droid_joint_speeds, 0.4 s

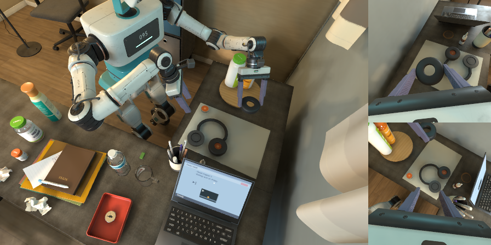R joints 93 37 -72 114 -95 90 40, 462 -74 262, 31 24 -92, 61 -80 0, 64. L joints 63 22 -30 74 -123 90 -17, 663 147 211, 41 -40 -82, -71 -71 0, 91. Torso joints 314. Base. Camera 759 -502 955, -31 42 -85, 78 63 3

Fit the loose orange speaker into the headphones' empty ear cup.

[-0.16, -0.69, -0.27, -0.30, -0.38, -0.18, 0.24, 0.50, 0.00, 0.00, 0.00, 0.00, 0.00, 0.00, 0.00, 0.37, 0.000, 0.000, 0.000, 0.000]
